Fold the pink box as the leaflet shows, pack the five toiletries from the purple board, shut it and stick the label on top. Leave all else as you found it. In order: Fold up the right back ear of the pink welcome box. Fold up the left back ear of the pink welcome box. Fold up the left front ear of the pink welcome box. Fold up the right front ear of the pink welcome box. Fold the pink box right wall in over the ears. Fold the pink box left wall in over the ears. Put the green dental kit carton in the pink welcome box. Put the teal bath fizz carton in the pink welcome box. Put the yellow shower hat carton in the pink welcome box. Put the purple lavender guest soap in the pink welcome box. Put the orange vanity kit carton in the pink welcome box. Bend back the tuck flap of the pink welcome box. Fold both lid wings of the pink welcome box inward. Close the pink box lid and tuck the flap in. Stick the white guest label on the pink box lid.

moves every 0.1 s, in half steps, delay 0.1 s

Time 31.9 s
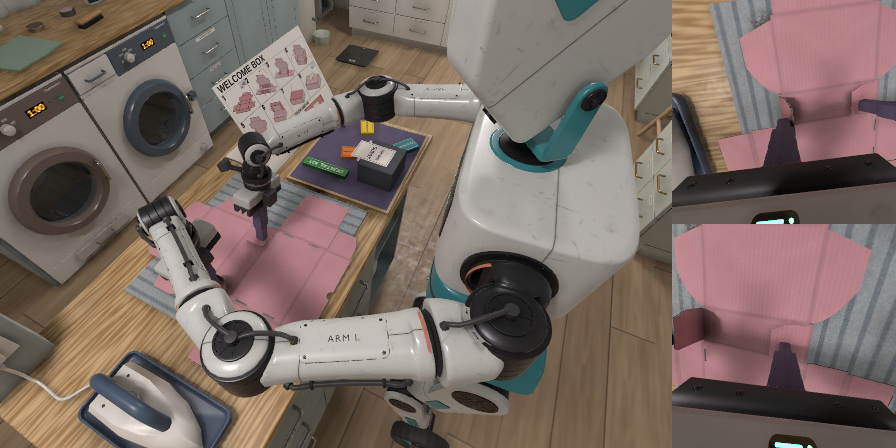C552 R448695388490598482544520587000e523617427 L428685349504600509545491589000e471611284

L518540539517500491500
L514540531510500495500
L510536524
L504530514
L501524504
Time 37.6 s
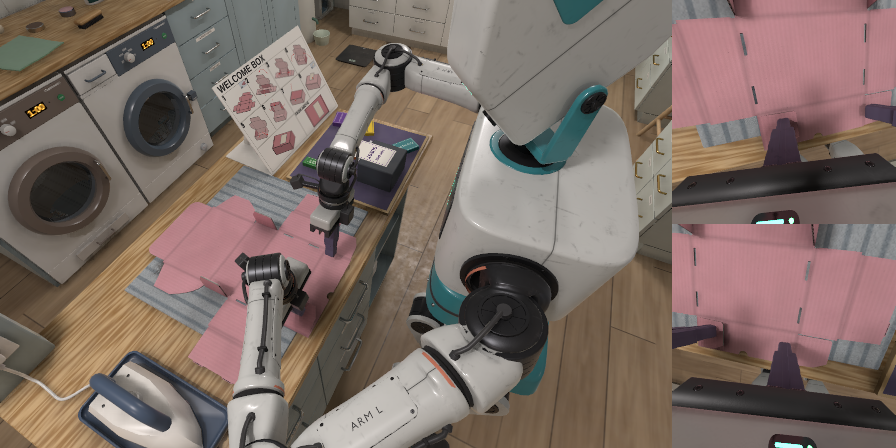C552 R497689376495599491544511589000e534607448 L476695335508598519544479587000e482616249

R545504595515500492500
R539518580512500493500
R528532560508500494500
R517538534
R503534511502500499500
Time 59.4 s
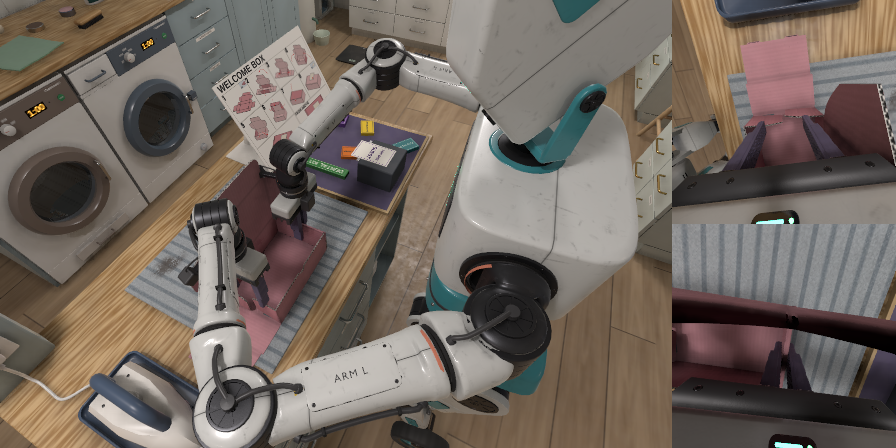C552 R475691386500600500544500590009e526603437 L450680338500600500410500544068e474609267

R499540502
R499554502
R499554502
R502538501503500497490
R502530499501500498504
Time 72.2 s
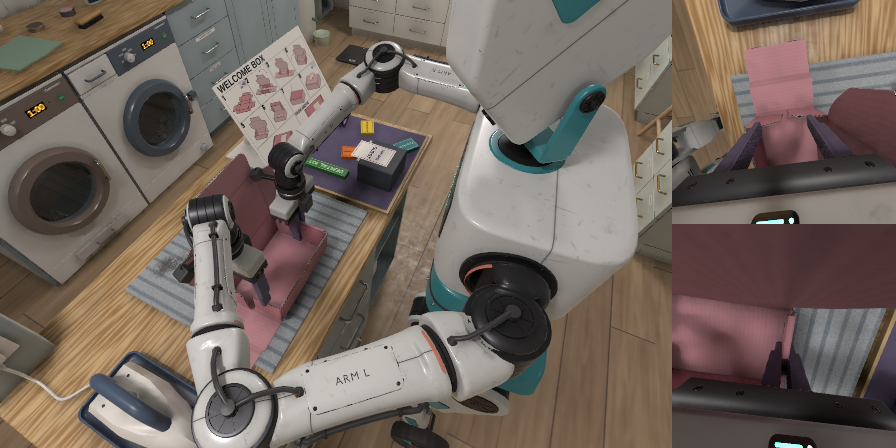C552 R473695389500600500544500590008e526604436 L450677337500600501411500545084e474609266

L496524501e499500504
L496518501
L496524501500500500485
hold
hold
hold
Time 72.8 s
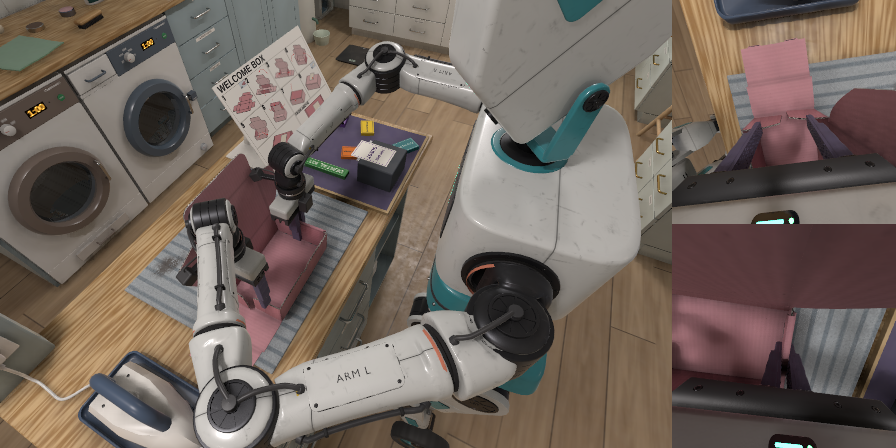C552 R473695389500600500544500590008e526604436 L450679338499600501410499545083e474608266

hold
L498518499
hold
R502520501
R502526501
R502532501
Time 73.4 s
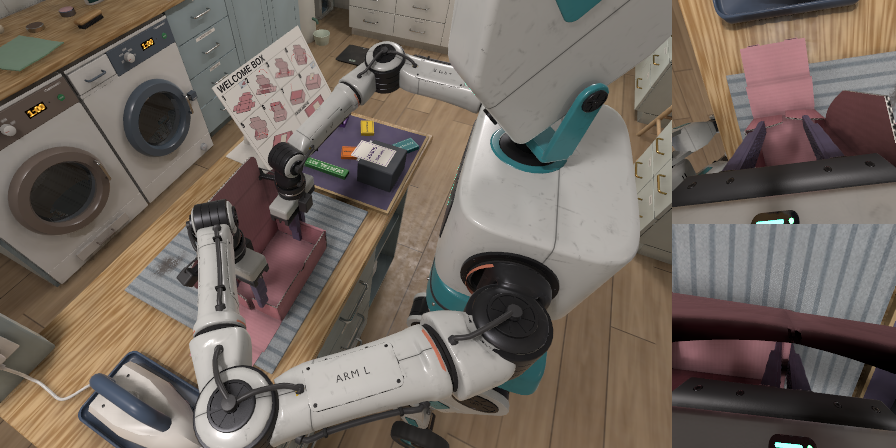C552 R473695389500600500544500590008e526604436 L450680338499600501410499545068e474609266

R502536501
R502538501
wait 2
R502542501
R502548501
R502552501
R502554501
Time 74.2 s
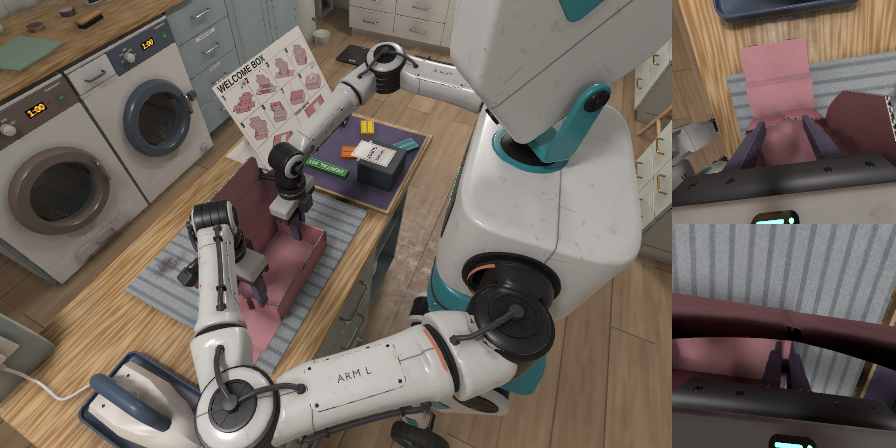C552 R473695389499600500544500590009e526604436 L450680338499600501410499545068e474609266

hold
hold
R504546501
hold
R504542501 L498516499499502498500
R504524501 L498500499499516498500
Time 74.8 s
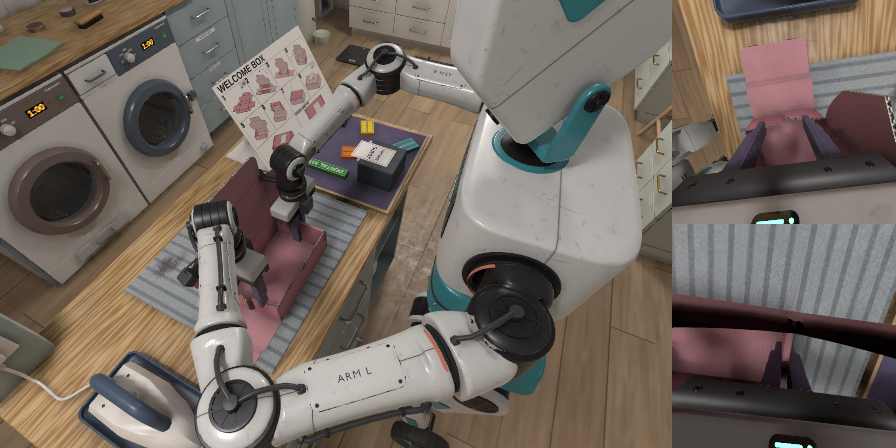C552 R473696389498600501544500590009e526604436 L450680338499600501411499545068e474609266

R504506501 L498484499500530500500
R507502506 L498468501500536500500
R509502511 L499458498500538500460
R511502518 L495464488500538500460
R511504520 L488478476500536500460
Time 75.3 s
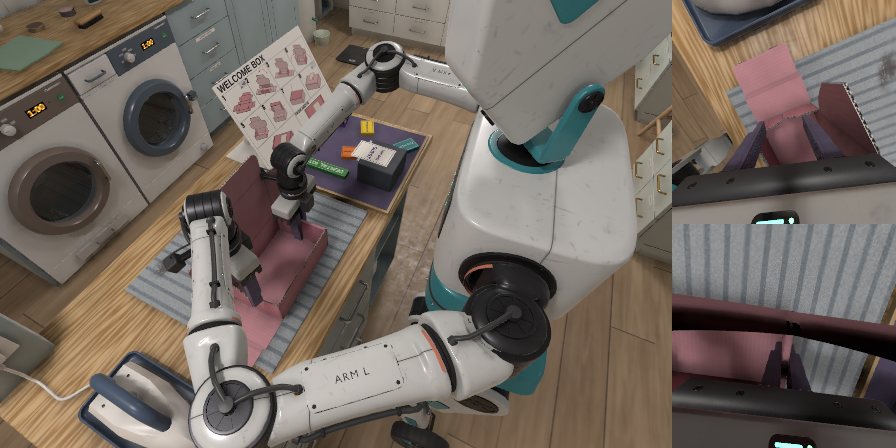C552 R474696391499600500544500590009e527604438 L449672336499600500430499571068e474606265

R509504519 L484490468500536500500
R509502519 L484498464500536500500
R509502517 L484502464498536499460
R508504515 L484504464498536499471
R504508507 L484508464500536500500
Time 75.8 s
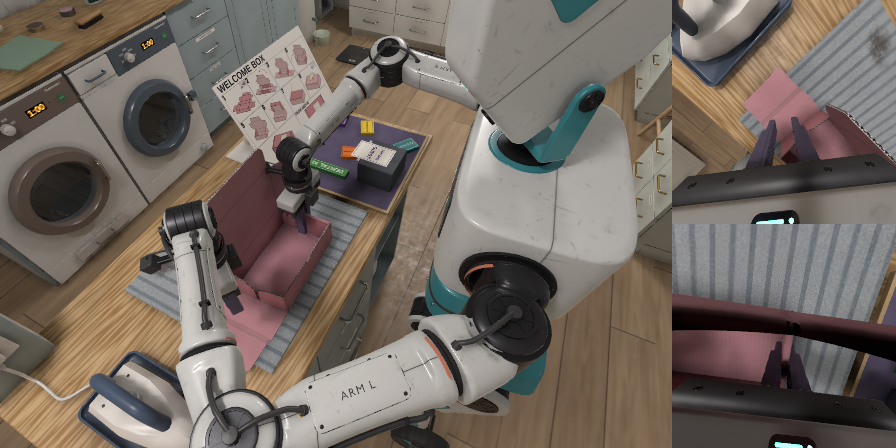C552 R476696395499600500544500590009e530603442 L445671328500600500455500589028e476606260

R503510505 L482512463500536500500
R501510502 L482516468500536500500
L482520470500536500500e507498483
L484524470499536502500
L486526471499536502500
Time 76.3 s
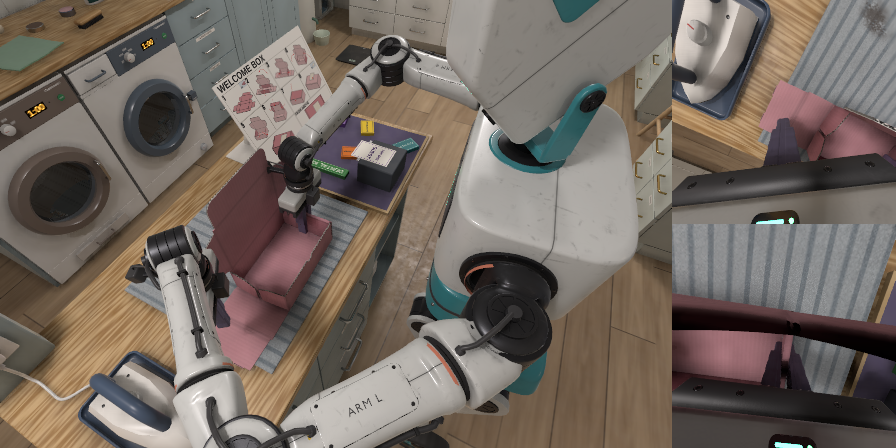C552 R476696396498600501544500590009e530603443 L440675318499600501491499600000e479606253

L487530473498536499500
L485532475498536499500
L487532475500536500500
L488532476500536500500
L488532478500536500500
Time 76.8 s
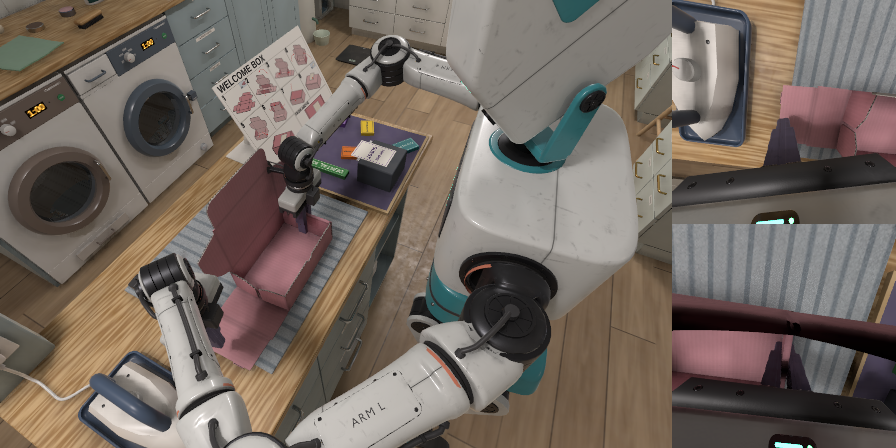C552 R476696396498600501544500590009e530603443 L437683311500600500525500597000e481609250

L489536480500534500500
L490546485500526500500
L493554488500514500500
L495548494499506502500
L498536499
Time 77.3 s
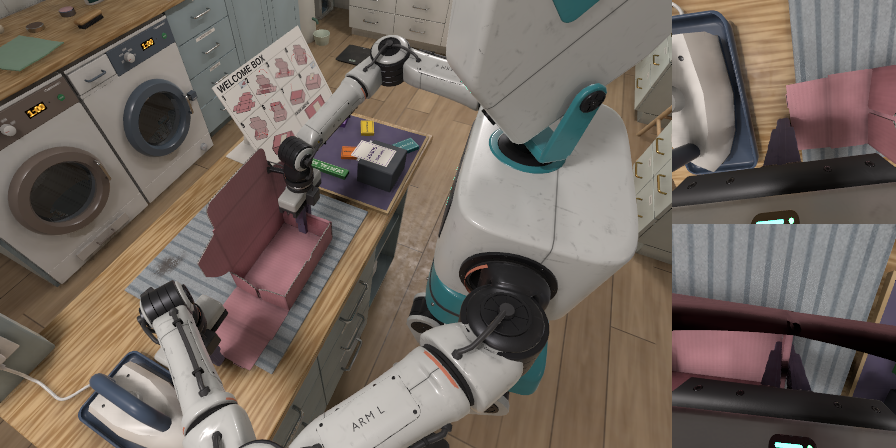C552 R476696396498600501544500590009e530603443 L435694306500600501544499590000e481613249

L499520502500500500500
hold
hold
hold
L501500504
L503500509
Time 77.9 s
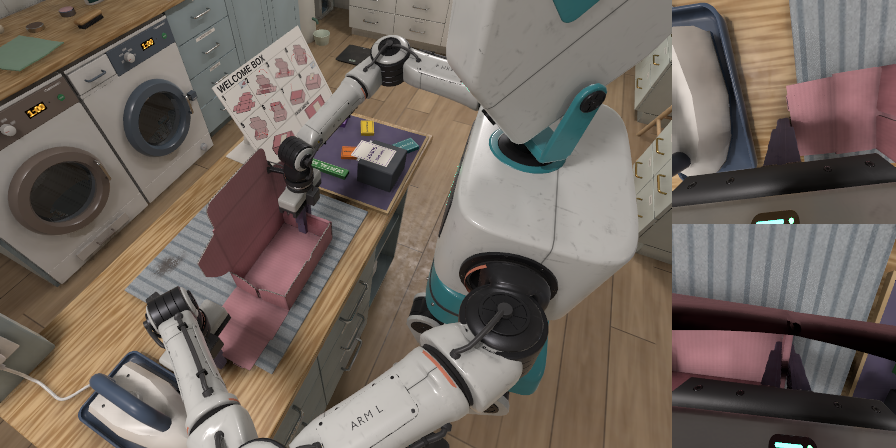C552 R476696396498600501544500590009e530603443 L435697307500600500544500590000e481615249

L505500512
L505500512
L505492512
L503482511e498486501
L504472514
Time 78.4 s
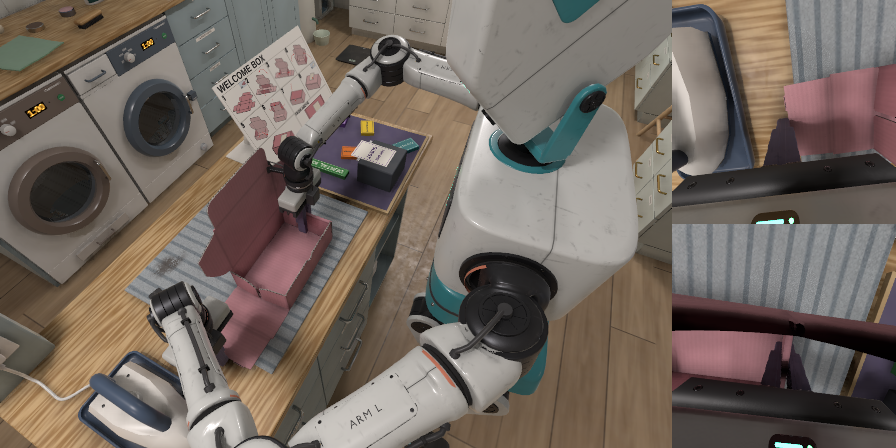C552 R476696396499600501544500590009e530603443 L436696308499600499544501590000e481615250

L506468516
L509464519
L512462524
L514462531
L518466539505502497500
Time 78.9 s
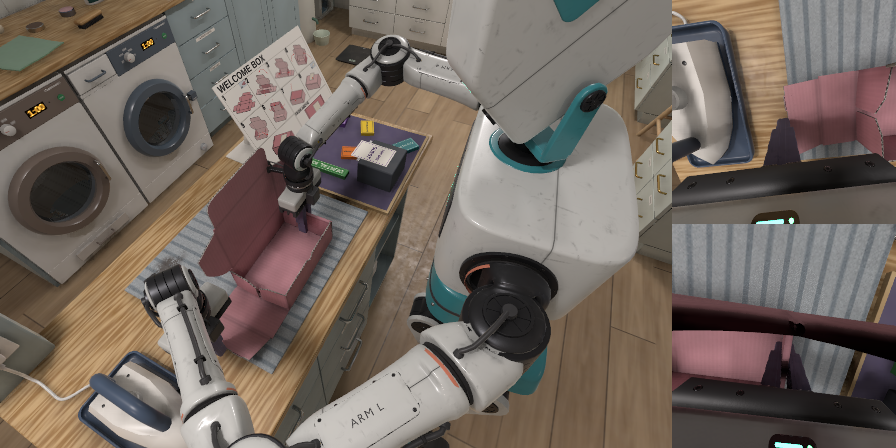C552 R476696396499600501544500590009e530603443 L437687311499600499543501590000e480611250

L519474543517502492500
L520486544529502486500
L518506539535500481500
L516522532537500480500
L510542522537500482500
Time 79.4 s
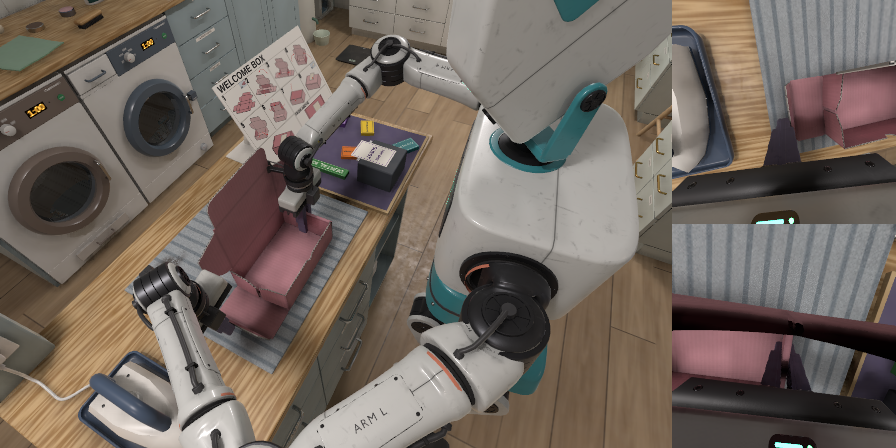C552 R476696396499600501544500590009e530603443 L442682320509598520543479588000e481611249

L506550514536500484500
L508526517536500484500
L509492519535500481500
L512476524535502481500
L511478526534502485534e506510495
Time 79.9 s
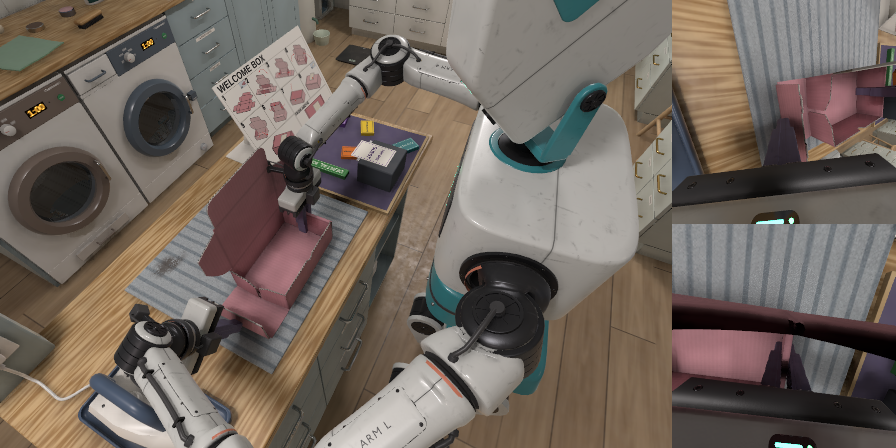C552 R476696396499600501544500590009e530603443 L444686325526581553536442573000e485620244

L507486519521500492500
L503494509507500496500
hold
L501502502
hold
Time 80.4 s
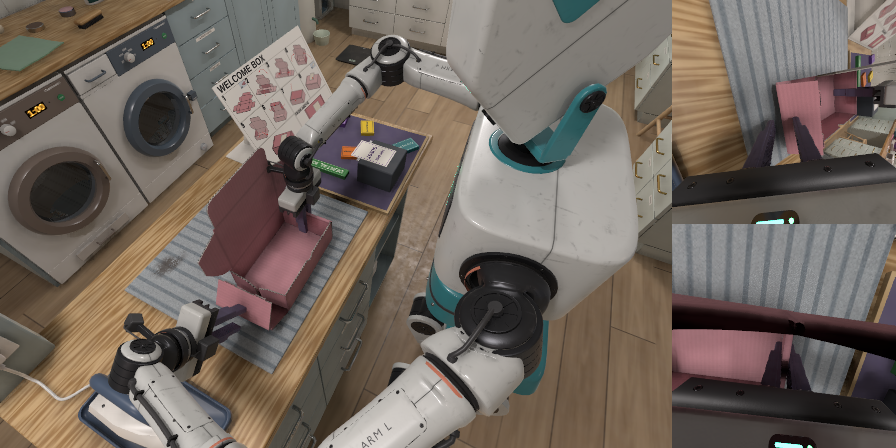C552 R476696396499600501544500590009e530603443 L445684327529575560533434567034e486620244

hold
hold
L505516510513500491500
L511526520525500487500
L516514530520500489500
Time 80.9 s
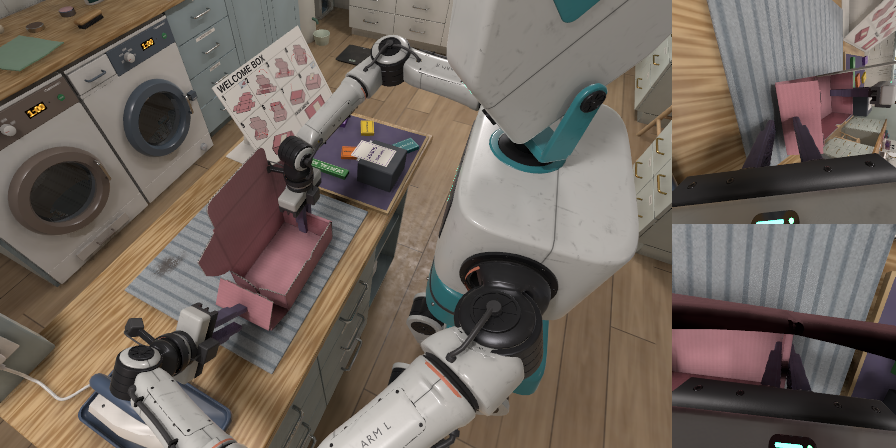C552 R476696396499600501544500590009e530603443 L446687329532567567530426560034e486624245

L521490542
L526474552
L525466551500502500500
L523470549512502493500
L520478544527500487500
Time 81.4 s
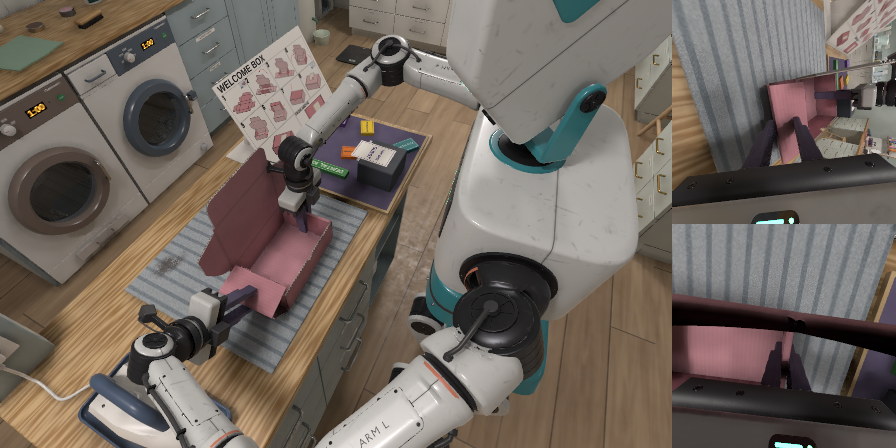C552 R476696396499600501544500590009e530603443 L451681339534563570528422557035e486624246

L517492534534500483500
L512504522532502482500
L507522512520502489500
L503540505e500518515
L500546500
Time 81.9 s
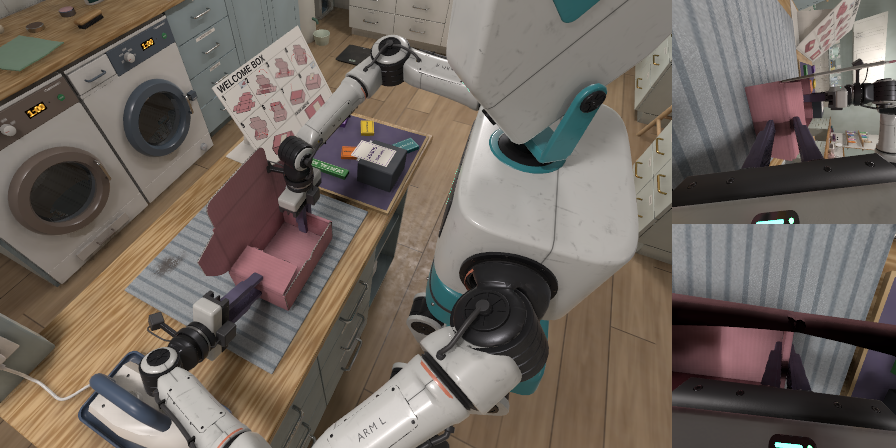C552 R477696396498600501544500590009e530603443 L454680345540540583518408535035e486632249

L501546498496500501500
L502548501481500509500
L502548501464500514500
L502548501457498519500
L502546501457498519500
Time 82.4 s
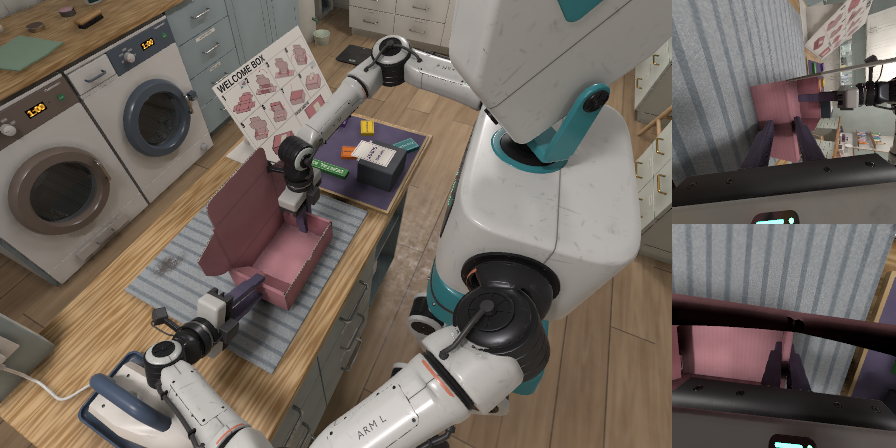C552 R477696396498600501544500590009e530603443 L454684346538550578523414545037e485631250

L502538501459500519507
L502532499459500519500
L502524499461500518500e484464512
L502512499464502516500e479462523
L502504501464502516500
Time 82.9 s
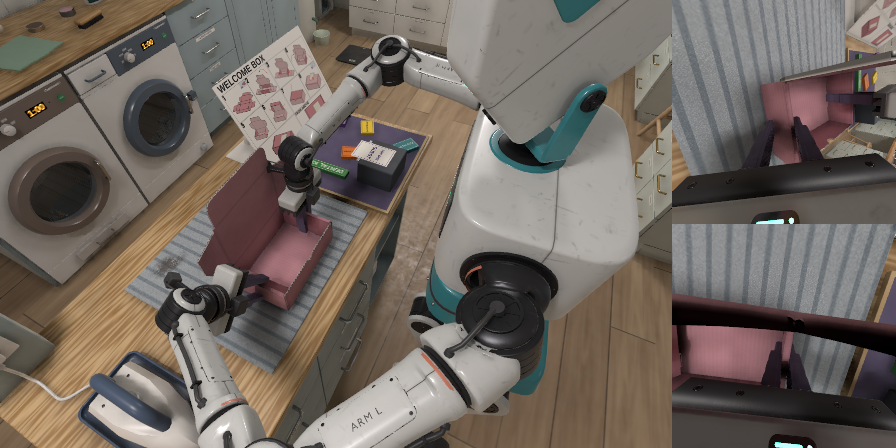C552 R477696396499600501544500590009e530603443 L455687347525582552536443573035e481619252

L501498502464500516500
L499500502466500517497
L498506501466500517509
L498514501466500517500
L499518504466500517500
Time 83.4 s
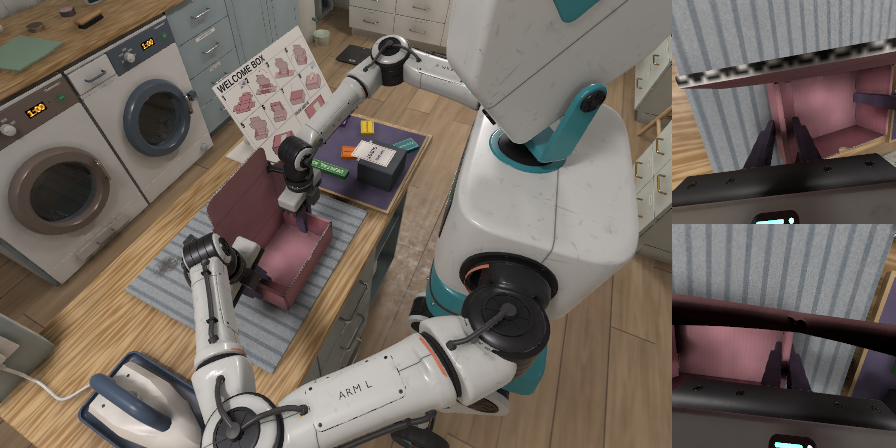C552 R476696396499600501544500590009e530603443 L455688347512596525542472586033e476613260

L499522502466500517500
L498518499468500516500
L498512499480500511500
hold
hold
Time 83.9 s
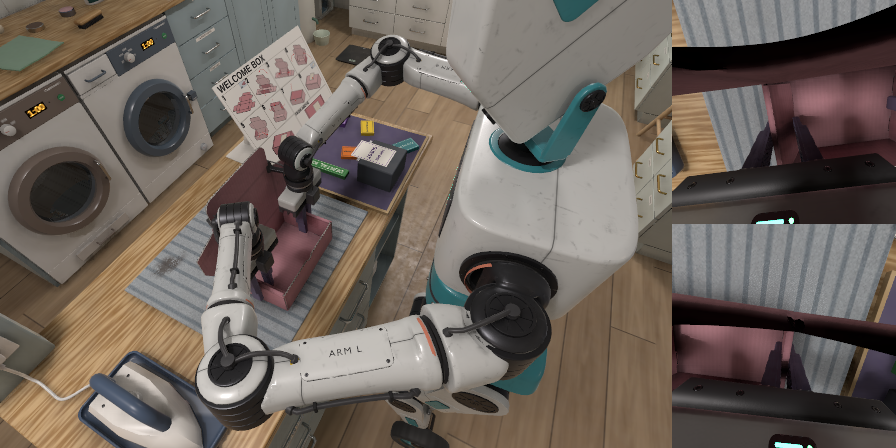C552 R476696396499600501544500590009e530603443 L455692347499600500544500590034e472610275

hold
hold
hold
L499504502
hold
hold
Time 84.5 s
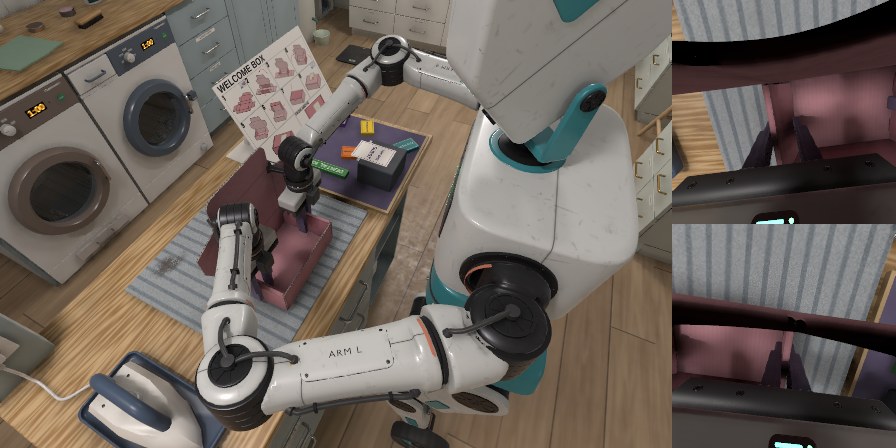C552 R476696396499600501544500590009e530603443 L455692347499600501544500590034e472610275

L500502500
hold
L499502498500500500490
L496500493500500500490
L493498488498500499490
L491498487
